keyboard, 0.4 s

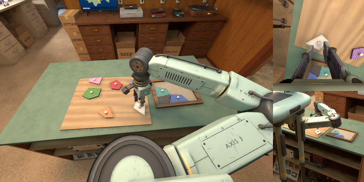R 18 457 303, 0 100 0, -43 0 90, 30. Base. Head -5 51. Camera 542, 0 78 63, 100 0 0

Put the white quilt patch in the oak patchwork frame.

> a1 f13 s1
